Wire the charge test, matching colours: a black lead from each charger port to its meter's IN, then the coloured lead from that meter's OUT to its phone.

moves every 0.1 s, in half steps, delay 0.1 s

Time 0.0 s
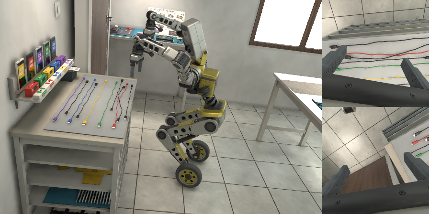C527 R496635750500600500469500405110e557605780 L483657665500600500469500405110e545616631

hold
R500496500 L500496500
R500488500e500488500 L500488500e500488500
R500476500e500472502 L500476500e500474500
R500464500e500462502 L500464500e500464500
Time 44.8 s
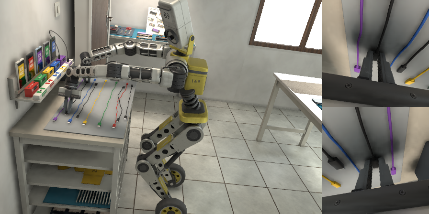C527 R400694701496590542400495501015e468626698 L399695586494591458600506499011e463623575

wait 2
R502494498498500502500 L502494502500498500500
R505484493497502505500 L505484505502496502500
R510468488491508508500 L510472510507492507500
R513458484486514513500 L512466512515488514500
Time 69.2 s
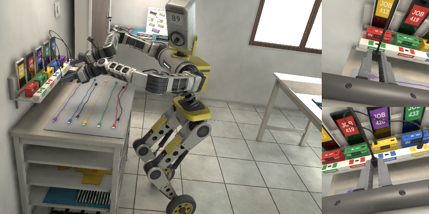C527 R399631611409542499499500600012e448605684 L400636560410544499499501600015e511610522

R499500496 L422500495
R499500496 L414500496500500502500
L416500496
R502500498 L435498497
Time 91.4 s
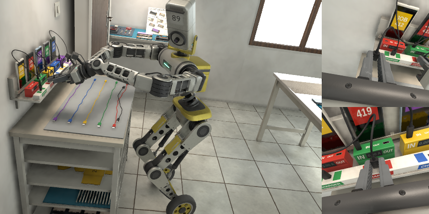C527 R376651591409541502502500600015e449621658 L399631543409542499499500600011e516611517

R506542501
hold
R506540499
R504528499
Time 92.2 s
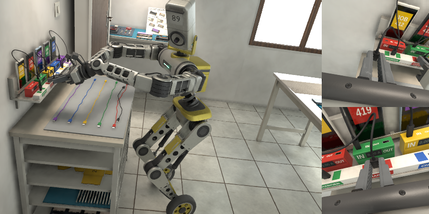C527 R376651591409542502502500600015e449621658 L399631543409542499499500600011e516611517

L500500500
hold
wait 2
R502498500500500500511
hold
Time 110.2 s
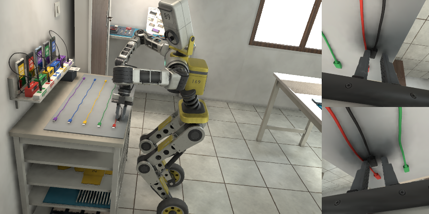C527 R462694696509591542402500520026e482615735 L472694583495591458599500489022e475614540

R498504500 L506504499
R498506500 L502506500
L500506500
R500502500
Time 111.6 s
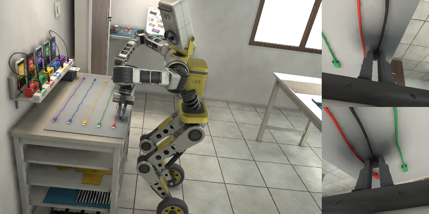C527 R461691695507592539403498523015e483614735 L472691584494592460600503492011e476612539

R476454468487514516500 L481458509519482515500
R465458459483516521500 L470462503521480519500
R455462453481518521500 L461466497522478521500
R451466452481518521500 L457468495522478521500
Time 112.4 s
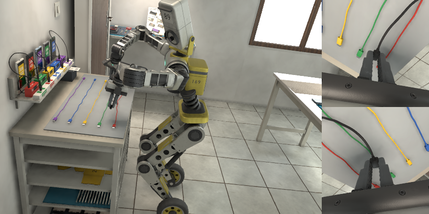C527 R442673675484597515416478550015e481607731 L456675583475596486592528529011e490608523

R449466452482518523500 L452466494522478521500
R447464452482518523500 L452468494521478519500
R447462452482518523500 L454466492524478520500
R447462452482518523500 L454466490524478520500
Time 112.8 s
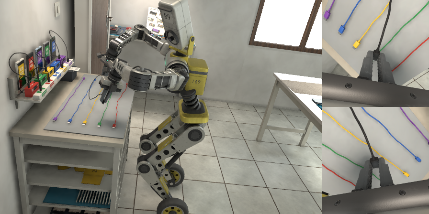C527 R432666666470595507427473563015e479605728 L446668582464593496582534546011e494608519

R449464452481516521500 L454466492522478521500
R448464454479518522500 L452466492521478519500
R448462454482518523500 L452464492522478521500
R449460452482518523500 L454466492522478521500
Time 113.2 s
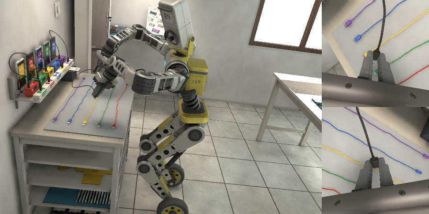C527 R419657654453588498444472578015e476604721 L434660580448585505565536568011e500610515

R450462454482518523500 L454466490522478521500
R448462454482518523500 L454464490522478521500e509498494
R448460454482518523500 L454462490524478520500
R450460456482518523500 L454462490524478520500
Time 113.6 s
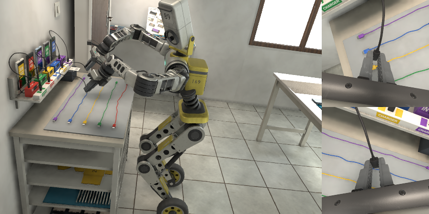C527 R407648644438578494460475588015e472603713 L424652577434575508546531583011e502611514

R450462456482518523500e489492457 L454464490522478521500
R450460456482518523500 L454464490522478521500
R448462456482518523500 L456464489521478519500
R446468456482518523500 L456464489522478521500
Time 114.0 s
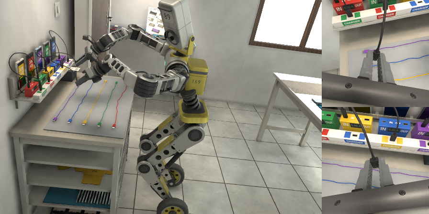C527 R398640635426567493475482595015e470602705 L415645575424564508529523593011e501612514

R443478461482518523500 L453462488522478521500
R439486464482516523500 L455462487522478521500
R438496468482516523500 L457464487521478519500
R440500472483516521500 L461468488519480517500e486498511
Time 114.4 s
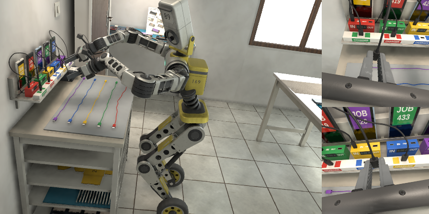C527 R384636627415552496490493599015e468605693 L405637573414551504510510599011e499613515

R456502479489512516500 L470476491515486514500e488496510
R471500487494508511500 L481484495510490510500
R487500494497504505500 L491492497
R496502499
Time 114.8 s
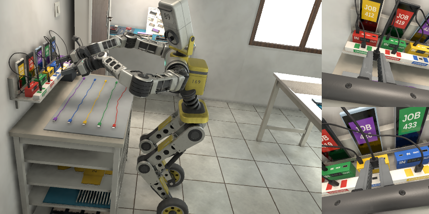C527 R376636622409542500499500600015e466610682 L399632571409542499499500600011e496613517

hold
hold
hold
hold
R501512494
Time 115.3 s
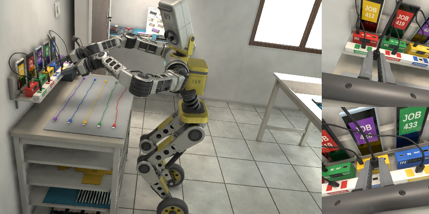C527 R376636622409542499499500600015e466610682 L399632571409542499499500600011e496613517

R500526488
R501536484500502502500
R501540484
R500536490
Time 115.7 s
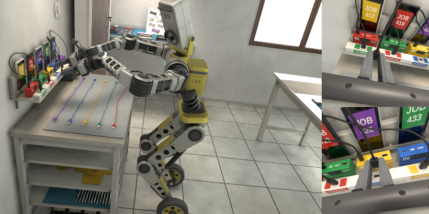C527 R376641620409542500500500600015e466613680 L399632571409543499499500600011e496613517

R499526496
R502520498
R500516500
R500518502500500498500
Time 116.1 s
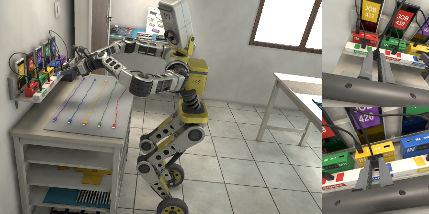C527 R376648619409542500500500600015e466616678 L399632571409543499499500600011e496613517

R502522502
R502526502
R504534501501500494500
R504536501
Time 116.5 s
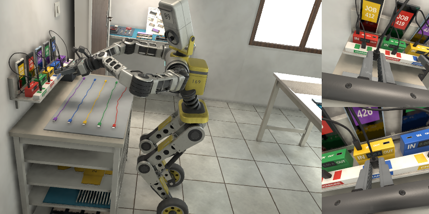C527 R376651619409541500500500600015e466618678 L399632571409542499499500600011e496613517

R506540501500500490500
hold
R504538501
R504526499500502490500
R502514500501502494500
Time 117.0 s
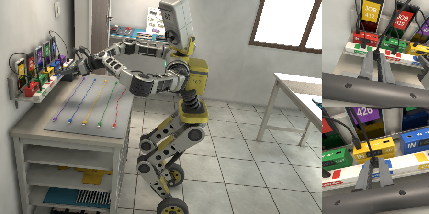C527 R376651619408540500500500600015e466619678 L400632571409542499499500600011e496613517

R500506500
R500498500499500496500
hold
R500496500500500500500
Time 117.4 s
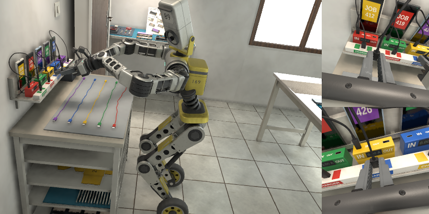C527 R376651619409542500500500600015e466618678 L399632571409543499499500600011e496613517

hold
hold
R500496500500500502511
hold
R500500500500500500500
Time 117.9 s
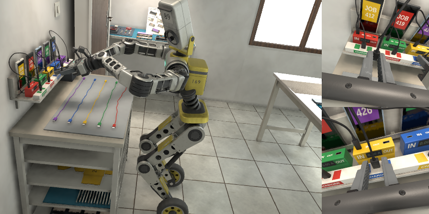C527 R376650619409541500500500600026e466618678 L399632571409542499499500600011e496613517

hold
R506500501e501490504
R514494502
R527488502 L499500506
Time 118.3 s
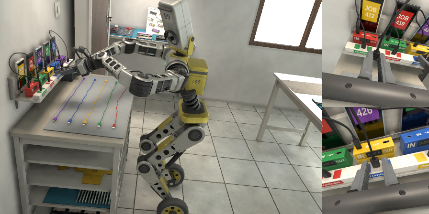C527 R377650619409542500500500600026e466616679 L399632571409543499499500600011e496613517

R541482501 L495498517
R549480512 L488498539
R550484530 L483498564
R548492555 L475498581
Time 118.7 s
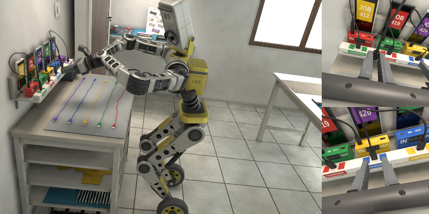C527 R387646622409542500500500600026e466612687 L397631579410543499499500600011e490612522

R543500576 L473496592e440484567
R539502587 L474496596e444480575
R538502593 L474494596
R535500596e528490593 L471496594
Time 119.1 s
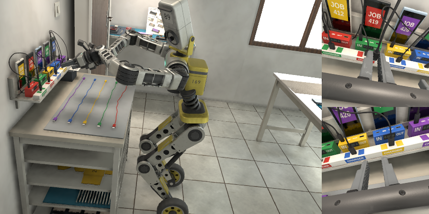C527 R397646640409542500500500600026e469610707 L391631600410543499499500600011e477609538

R531500596e536488591 L472496596
R529500597e542496590 L471496594
R529498597e550500591 L469498591502502500500
R528498595e555500584 L457500582
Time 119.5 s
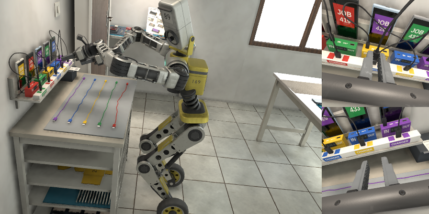C527 R403645661409541500500500600026e478608727 L384630621410543500499500600011e469608558

R528498595e563504583 L443502569
R528498595e571508581 L432504552
R528498595e576512574 L429504538
R528496593e581516567 L444504526
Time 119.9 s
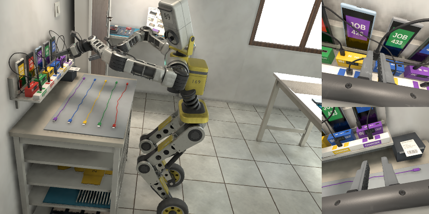C527 R409645680409542500500500600026e489609741 L372631632410543500500500600011e466610574

R527498589e583518561 L466502512
R523498573 L484500503
R515498550
R509500529
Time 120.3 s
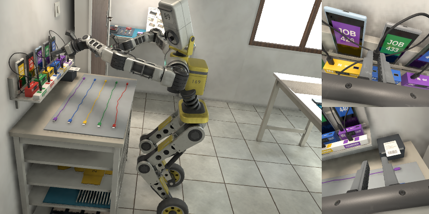C527 R415644697409542500500500600026e507613754 L365631635410543500500500600011e466612585

hold
hold
hold
hold
L499514506
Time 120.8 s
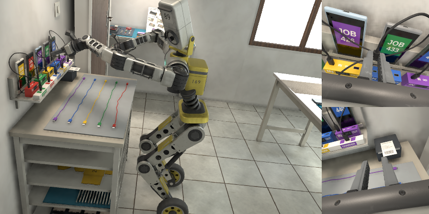C527 R415644700409542500500500600026e510614756 L365631635410543500500500600011e466612584

L498528511
L498540514498500502500
L501544516
L500540512
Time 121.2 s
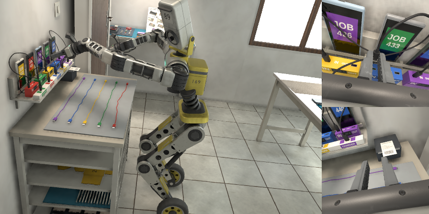C527 R415644700409542500500500600026e510614756 L365636637409542500500500600011e466615586

L499528504
R500500500500498500500 L500522500
L502518500
L502518500
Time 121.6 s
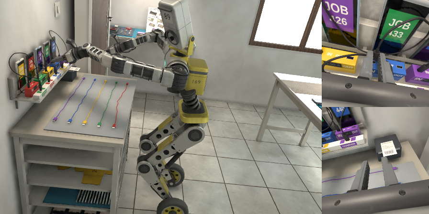C527 R415644700409542500500500600026e510614756 L365644638409542500500500600011e466619587

L502522498500500498500
L502528500
L504538499501500494500
L504544499500500490500
